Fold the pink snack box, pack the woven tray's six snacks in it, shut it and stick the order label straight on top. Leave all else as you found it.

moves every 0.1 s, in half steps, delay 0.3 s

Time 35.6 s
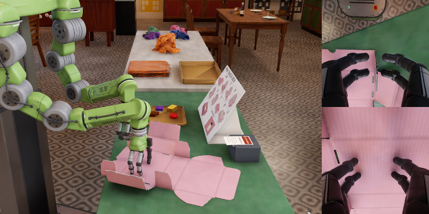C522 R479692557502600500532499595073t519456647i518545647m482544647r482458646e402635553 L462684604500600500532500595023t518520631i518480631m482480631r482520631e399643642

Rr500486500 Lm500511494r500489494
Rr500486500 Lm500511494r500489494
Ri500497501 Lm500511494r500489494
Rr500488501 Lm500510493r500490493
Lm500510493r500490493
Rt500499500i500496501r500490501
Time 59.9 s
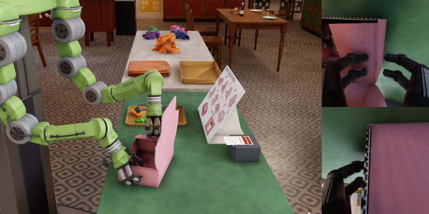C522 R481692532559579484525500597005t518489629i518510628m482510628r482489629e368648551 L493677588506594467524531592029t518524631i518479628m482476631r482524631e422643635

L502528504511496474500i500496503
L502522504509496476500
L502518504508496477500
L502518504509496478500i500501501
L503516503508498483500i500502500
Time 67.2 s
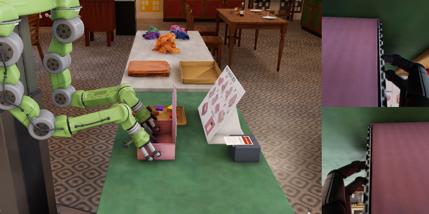C522 R496692578561579502497500600006t518489630i518510628m482510629r482489630e384646557 L494693638560580502496500600013t518513628i518484627m482488628r482509628e381650646

L499500501
hold
hold
R497500500500500500500
L500500500500500500500
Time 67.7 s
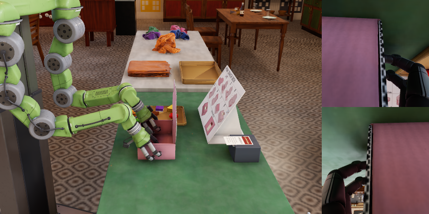C522 R497692578561579502497500600006t518489630i518511628m482510629r482489630e384646557 L495692638559581502496500600013t518513628i518484627m482488628r482509628e382650646

hold
hold
hold
L497498500500500500500
hold
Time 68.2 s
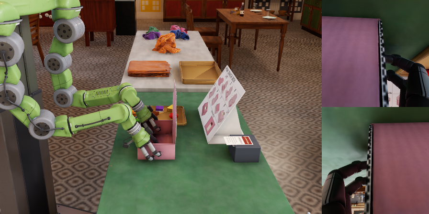C522 R497692578561579502497500600006t518489630i518511628m482510629r482489630e384646557 L495692638559581502496500600013t518513628i518484627m482488628r482509628e382650646

hold
hold
hold
R500500500499500499500t500502499i500499500m500497498r500503499 Lt500501502i500499502m500503500r500498500
Rt500501500m500499500r500501500 Lt500511511i500489510m500491509r500510509
Rt500499500i500501500m500501500r500499500 Lt500527518i500475518m500477515r500527516
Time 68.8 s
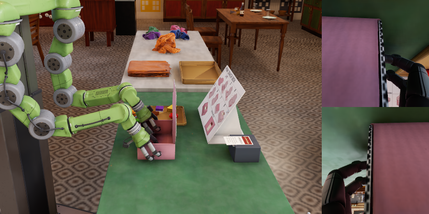C522 R496692578561579502497500600006t518489630i518511628m482510629r482489630e384646557 L495692638558581502496500600013t518513628i518484627m482488628r482509628e382650646

Rt500498500i500502500m500502500r500498500 Lt500530515i500472516m500466516r500534515
Rt500497500i500502500m500502500r500498500 Lt500522507i500474511r500527509
Rt500497500i500503500m500503500r500497500 Lt501514502i500473507m500484504r500516504
Rt500492500i500508501m500508500r500492500 Lt500505500i500472505
Rt500489501i500512502m500511501r500489500 Lt500501499i500469503m500498500
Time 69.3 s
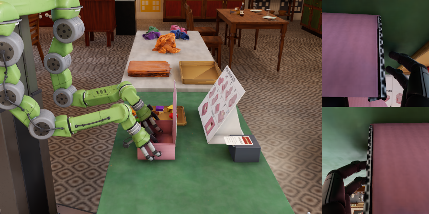C522 R496692578561579502497500600010t518487630i518513628m482512630r482487630e384646557 L495690639559581502496500600058t518543646i518469642m482458646r482541645e382650646

Ri500509502m500510501 Lt500501500i500469502r500501500
Lt500500501i500468500
L498522496i500469499
Ri500501500 Li500472497
Li500476496
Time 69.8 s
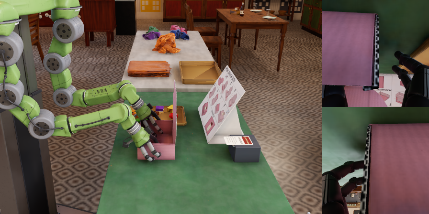C522 R496692578561579502497501600033t518475631i518524630m482524631r482476631e384646557 L495689639559580501496501600075t518548647i518457648m482452647r482548647e382650646

hold
Li500487497
Li500494499
Lt501500500i500502500
Li500505501
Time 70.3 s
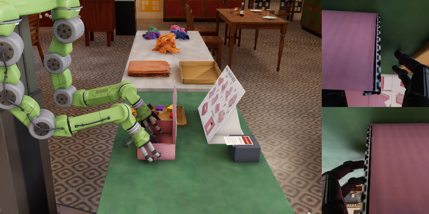C522 R496692578561579502497501600034t518475631i518525630m482525631r482475631e384646557 L495690638559581501496502600098t518548647i518434645m482452647r482548647e382650646

Li500509502
Lt501498500i500512502
Li500515503
R501500499 Li500518503
Lt501496500i500521503
Li500524502
